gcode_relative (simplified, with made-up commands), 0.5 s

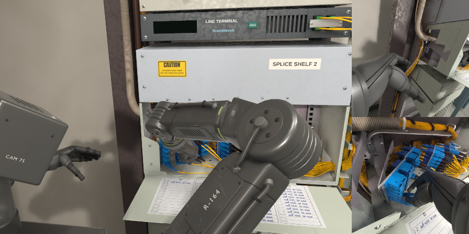R 487 -189 26, 30 36 -88, 64 -76 -10, 4, tips 7 28 103, 13 52 105, 5 38 53, -9 36 47, -18 35 43. L 467 63 10, 5 -89 -46, -95 10 -28, 81, tips 13 10 103, 18 -89 104, 3 -89 105, -11 -90 102, -24 -88 86. Camera -257 -323 397, 94 17 -30, 17 -99 -3

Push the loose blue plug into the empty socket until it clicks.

T1 G91 G1 X-24.3 Y-18.9 Z16.4 A1.9 B-1.5 C11.4 S6.2
T1 M100 (thumb) 4.2 -1.5 0.1
T1 M100 (index) 0.7 1.3 0.1
T1 M100 (middle) 0.0 -1.1 4.3
T1 M100 (ring) 0.1 -1.2 4.4
T1 M100 (little) -0.4 -1.0 3.1
